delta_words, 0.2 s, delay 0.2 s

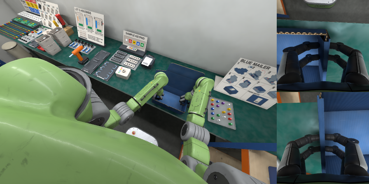R 380 718 265, -8 98 -16, -89 0 45, 4, tips 18 -10 129, 18 10 130, -18 10 130, -18 -10 130. L 144 721 342, 2 100 1, -90 1 44, 14, tips 18 16 128, 18 -15 127, -18 -15 128, -18 15 128. Base. Camera 759, 0 88 47, 100 0 0

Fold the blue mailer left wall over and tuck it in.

R right 1 down 6 near 2 tipnear 1 close 4t500515489i500475481m500473479r500527480 L left 2 down 2 away 1 tipleft 1 close 14t500494497i500511495m500512494r500487494 B500500500
